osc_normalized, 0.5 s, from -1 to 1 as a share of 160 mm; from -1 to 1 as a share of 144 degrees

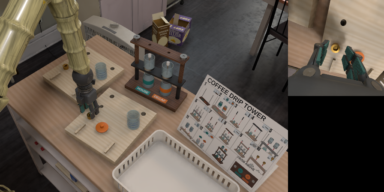R 575 -291 947, 1 -1 -100, -24 -97 0, 51. Base. Camera -210 -840 2089, 63 22 -75, 35 -94 2

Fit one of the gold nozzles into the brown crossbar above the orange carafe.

[-0.005, 0.001, -0.023, 0.000, 0.000, 0.000, 0.09, 0.000, 0.000, 0.000]
